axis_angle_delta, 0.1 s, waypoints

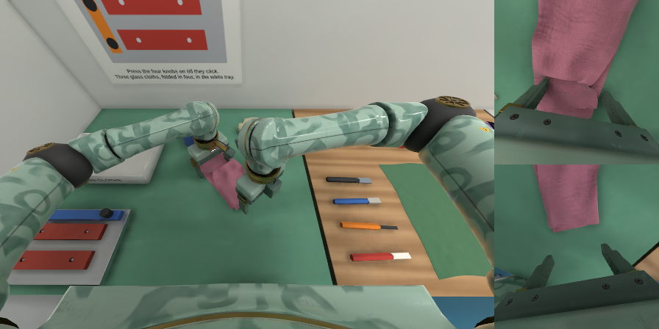R 350 -29 881, -2 1 -100, 71 -70 -2, 90. L 495 116 814, -1 1 -100, -66 75 1, 100. Base. Head 0 55. Camera 168 0 1290, 57 0 -82, 0 -100 0

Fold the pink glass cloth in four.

right position: 0.0 0.0 -0.1; rotation: 0.39 0.31 -0.87 0.7
left position: -0.1 0.1 -0.2; rotation: 0.66 0.66 -0.35 0.8; gripper: 10.0
base: 0.0 0.0 0.0
head: -0.1 0.1
